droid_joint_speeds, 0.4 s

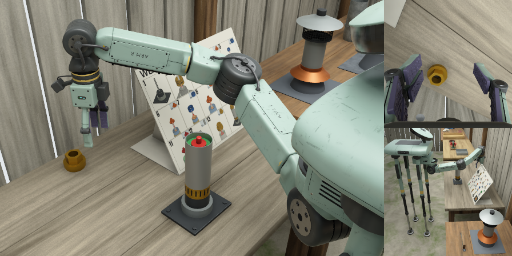R joints 22 106 -80 74 -77 105 13, 781 172 144, -2 0 -100, -67 74 1, 78. Torso joints 572. Base. Camera -32 554 740, 63 -54 -56, -65 -76 2

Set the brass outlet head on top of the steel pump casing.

[-0.45, -0.17, -0.21, -0.75, -0.23, -0.15, -1.63, 0.35, -0.002, 0.000, 0.000, 0.000]
